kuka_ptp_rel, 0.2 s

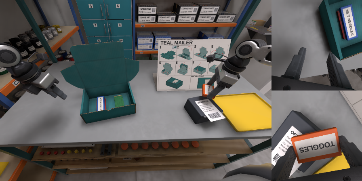R joints 80 87 -87 97 95 -76 -43, 389 -461 132, 11 13 -99, 79 -62 0, 79. L joints 69 48 -64 95 80 -88 12, 502 211 161, 14 -20 -97, -53 -84 9, 40. Torso joints 474. Base. Head -15 45. Camera 118 -21 500, 68 -18 -71, -26 -97 0

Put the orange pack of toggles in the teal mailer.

R: PTP_REL {A1 0.49, A2 -5.00, A3 -0.43, A4 6.07, A5 -4.49, A6 0.93, A7 18.27}
R: GRIP(68.9)
L: PTP_REL {A1 -0.23, A2 0.04, A3 -0.08, A4 0.05, A5 -0.15, A6 0.26, A7 -0.02}
SET_torso({t1 2.2})
